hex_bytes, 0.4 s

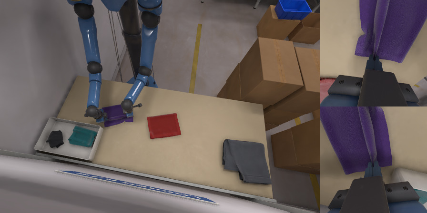R -432 1144 412, 5 99 13, 20 11 -97, 5. L -232 1144 454, -6 99 10, -20 -11 97, 4. Base. Camera 1186, 0 91 42, 100 0 0

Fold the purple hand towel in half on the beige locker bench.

80082586E84A802805F697FB7D68647B37FB7FBF7E800800800
